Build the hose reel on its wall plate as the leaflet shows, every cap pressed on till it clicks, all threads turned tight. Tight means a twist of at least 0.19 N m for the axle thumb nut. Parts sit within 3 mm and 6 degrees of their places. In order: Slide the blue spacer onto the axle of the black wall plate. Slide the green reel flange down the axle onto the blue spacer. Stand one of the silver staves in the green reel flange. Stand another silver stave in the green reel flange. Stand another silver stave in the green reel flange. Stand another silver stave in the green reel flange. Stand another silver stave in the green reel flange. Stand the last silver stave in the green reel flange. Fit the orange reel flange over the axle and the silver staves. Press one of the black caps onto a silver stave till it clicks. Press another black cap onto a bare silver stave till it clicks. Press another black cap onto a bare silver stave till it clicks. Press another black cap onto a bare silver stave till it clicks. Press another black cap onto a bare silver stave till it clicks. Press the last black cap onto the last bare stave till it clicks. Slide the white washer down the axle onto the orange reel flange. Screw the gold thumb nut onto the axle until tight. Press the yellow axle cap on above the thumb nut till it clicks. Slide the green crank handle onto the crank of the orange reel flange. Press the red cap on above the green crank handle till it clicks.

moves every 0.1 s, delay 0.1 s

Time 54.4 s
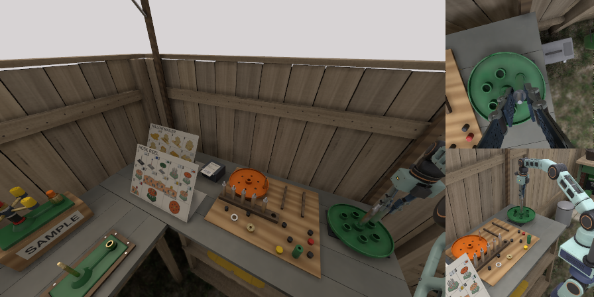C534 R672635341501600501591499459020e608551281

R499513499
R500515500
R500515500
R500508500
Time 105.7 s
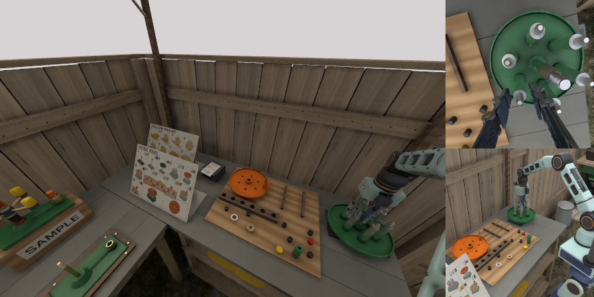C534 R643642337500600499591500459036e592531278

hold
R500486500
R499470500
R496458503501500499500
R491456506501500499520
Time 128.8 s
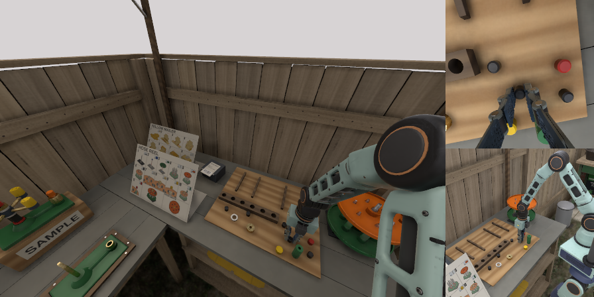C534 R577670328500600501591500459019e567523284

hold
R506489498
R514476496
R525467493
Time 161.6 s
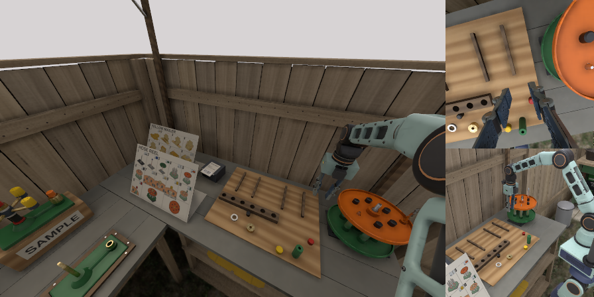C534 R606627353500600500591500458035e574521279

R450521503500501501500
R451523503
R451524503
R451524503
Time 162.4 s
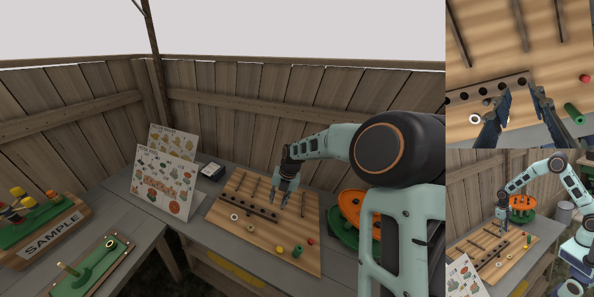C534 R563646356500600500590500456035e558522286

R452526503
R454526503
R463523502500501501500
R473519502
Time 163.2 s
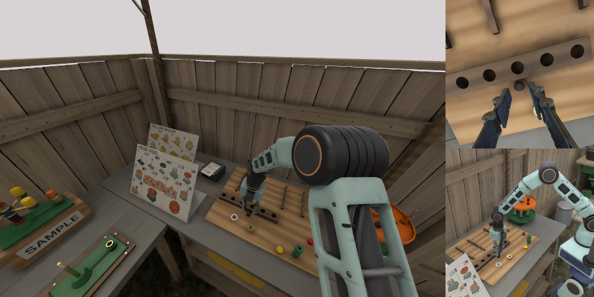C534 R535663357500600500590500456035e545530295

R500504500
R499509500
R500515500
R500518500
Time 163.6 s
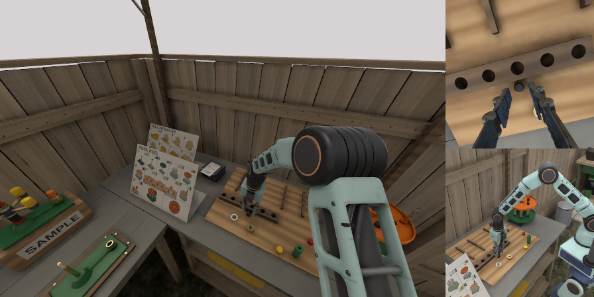C534 R535665357500600500590500456036e545531296

R500513500
hold
hold
R500500500500500500465
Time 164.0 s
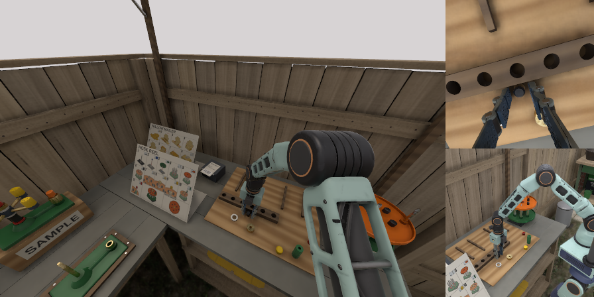C534 R535670357500600500590500456036e544534298

R500500500
hold
hold
hold
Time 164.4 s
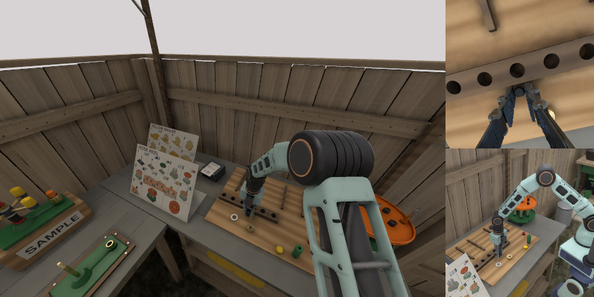C534 R535670357500600500590500456020e544534298

hold
hold
hold
R505488495
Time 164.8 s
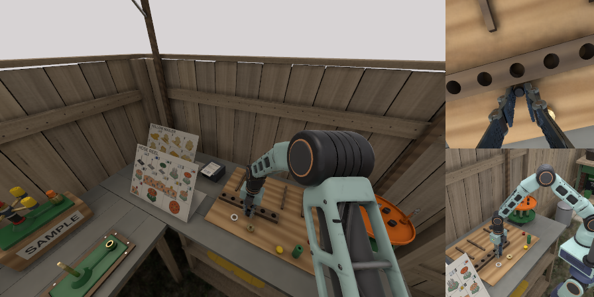C534 R535670357500600500590500456020e544534298

R510474489
R517463482
R523460476500499500500
R526459473
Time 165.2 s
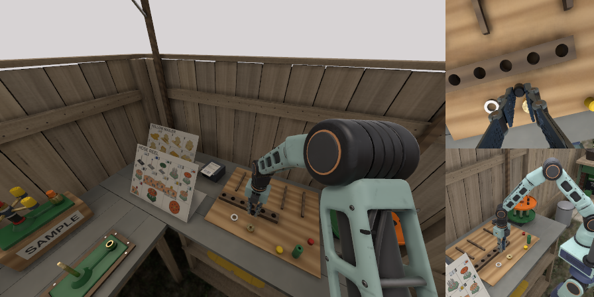C534 R540658352500600501590501456020e547526291

R528459473
R530461474
R532463475
R537466477
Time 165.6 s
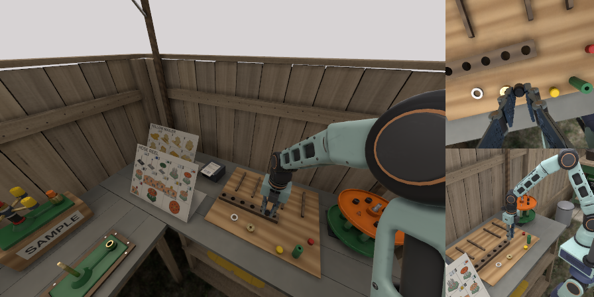C534 R553641340499600501590501456020e552514275

R542470481499499499500
R547475486
R550480490
R553485494500500500500
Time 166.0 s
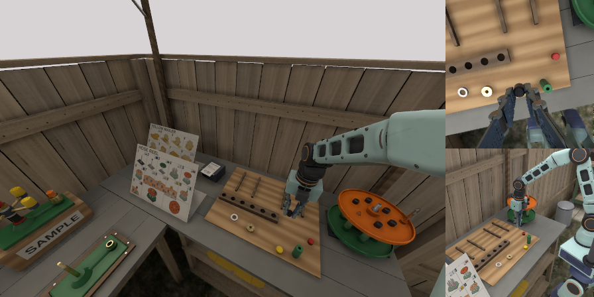C534 R571628333500600501590501457020e556507262

R555489498
R556494501
R555497503500499499500
R555499505
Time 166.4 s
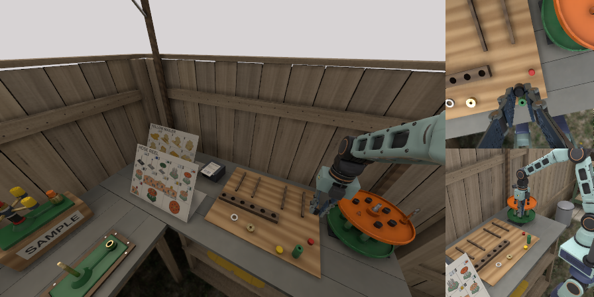C534 R595624332499600501591501458020e563508262

R556499505
R556500506500500500500
R556501506
R556502506
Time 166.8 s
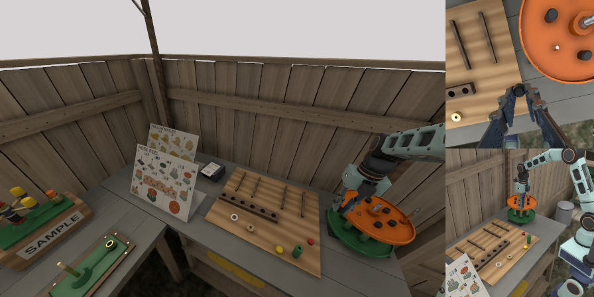C534 R619624335498600500591501458020e573514267

R554503505501499499500
R545506504
R533508503
R517505502
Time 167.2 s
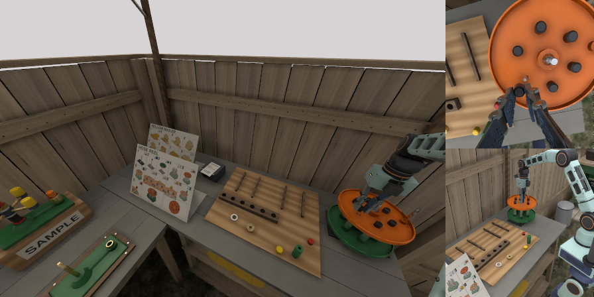C534 R640626336498600501591502459020e586523273

hold
R499500500
hold
hold
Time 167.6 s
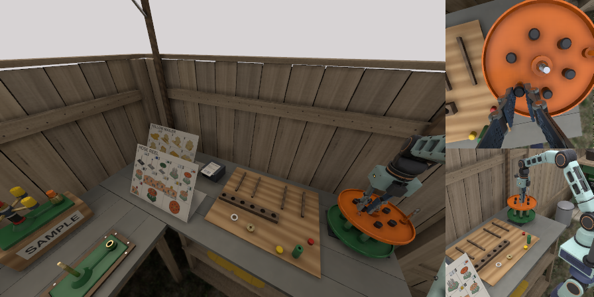C534 R643627337499600501591501459020e588525274

hold
R499503500499500500500
R499507499498500499500
R500514499
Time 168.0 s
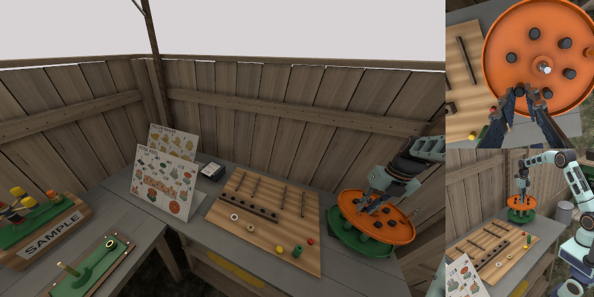C534 R642628337499600500591501459020e588525275

R500519499
R500518500
R500515500
R500516499
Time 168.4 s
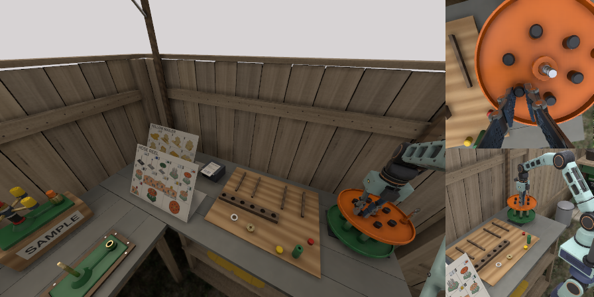C534 R642634337500600499591500459020e589527276

R501521499
R501522499
hold
hold
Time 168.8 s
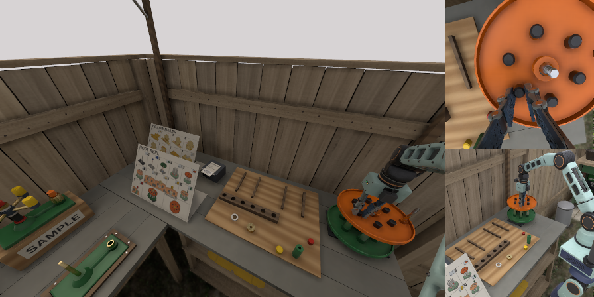C534 R643635338501600501591499459020e590528277

hold
R501508499
R501500499498500501515
R501499499499500501500
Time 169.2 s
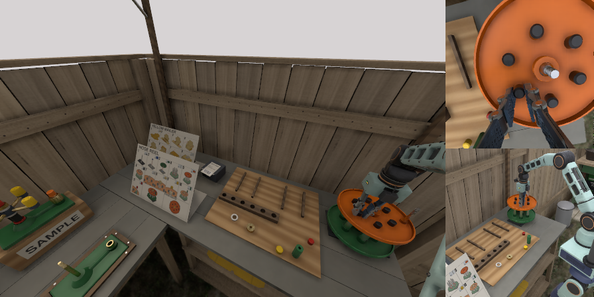C534 R642635337500600500591500459020e589528277

R500499499
hold
hold
hold
R498486500
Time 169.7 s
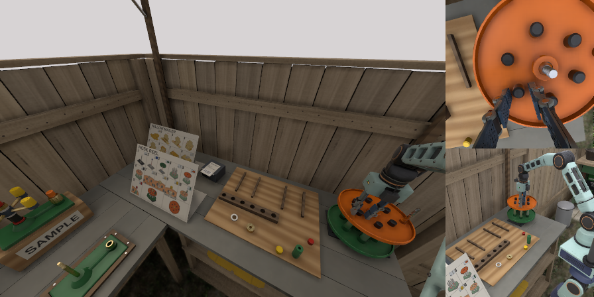C534 R642635336500600499591500459035e589528276

R493474499500500500517
R478474497
R462486495
R453499494
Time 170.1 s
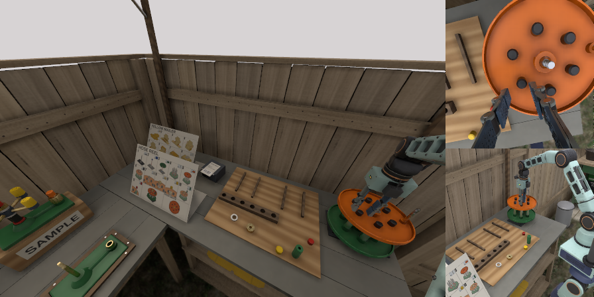C534 R638627336500600500591500459044e585523273

R450509493
R448515495
R448517497
R448517500
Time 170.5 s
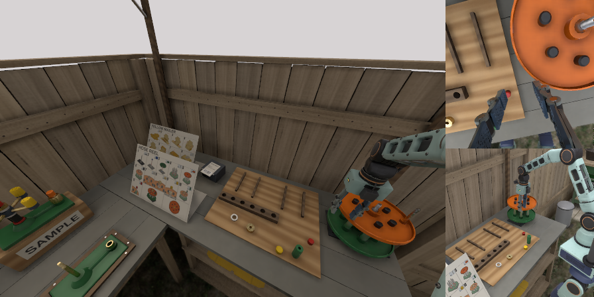C534 R617629333500600500591500459052e574515269

R449517503
R449517507
R450517509
R449517510
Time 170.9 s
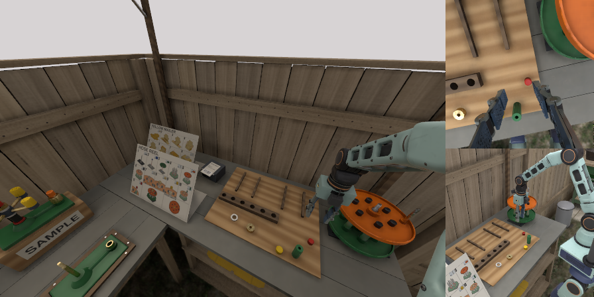C534 R595637334501600500591499459052e566513270

R448517511
R450517512
R451517513
R450517513
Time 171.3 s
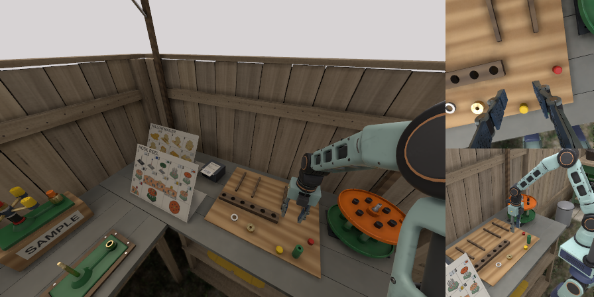C534 R573644339501600499591499459052e559514275

R450517514
R450517514501500501500
R450517514
R450517513
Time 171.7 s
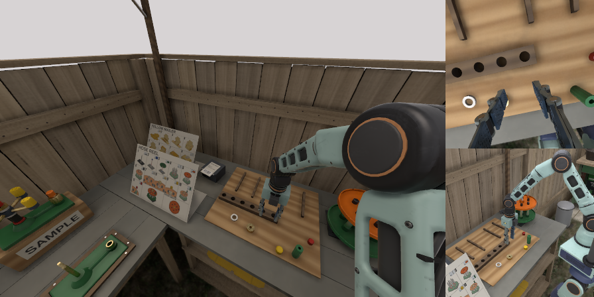C534 R551652345501600500591499459052e551519282

R450517514
R451518514
R453519513
R462519510
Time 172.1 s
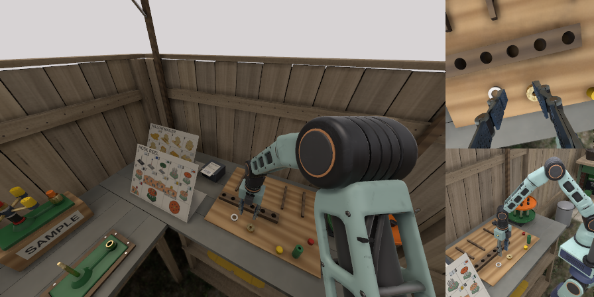C534 R530659350501600500591499459052e541525290

R473516508
R486509504
R496503501
hold
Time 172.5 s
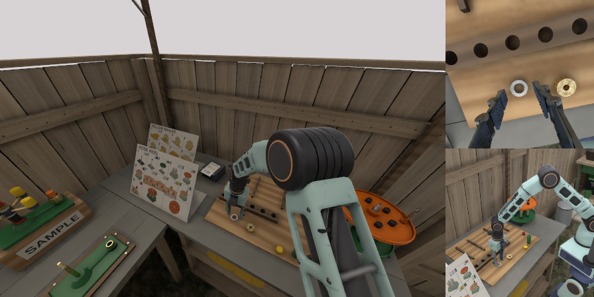C535 R517666354501600500591499459052e534531295

hold
R500504500
R500508500
R500511501
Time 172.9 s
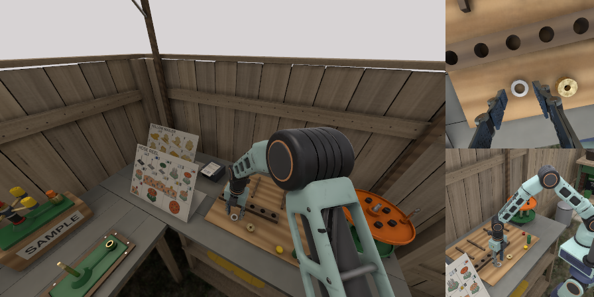C534 R517667354500600500591500459052e534532295

R500512501
R500508500
hold
hold
